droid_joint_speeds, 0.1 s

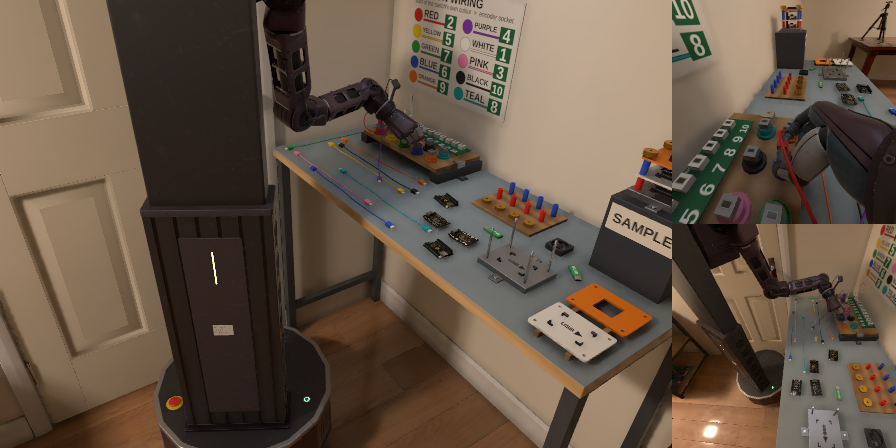R joints 14 -2 49 86 -63 -75 130, 294 -520 884, 23 -62 -75, -93 -37 1, 1, tips 13 28 91, 16 45 92, 5 38 52, -8 36 46, -18 35 42. Torso joints 808. Base. Camera -1053 -221 1446, 85 -4 -53, -4 -100 1

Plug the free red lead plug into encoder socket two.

[-0.15, 0.07, -0.17, 0.02, 0.16, -0.04, 0.15, 0.99, 0.000, 0.000, 0.000, 0.000, 0.000, 0.000, 0.000, 0.000, 0.000, 0.000, 0.000, 0.000, 0.000, 0.000, 0.000, 0.005, 0.000, 0.000, 0.00]
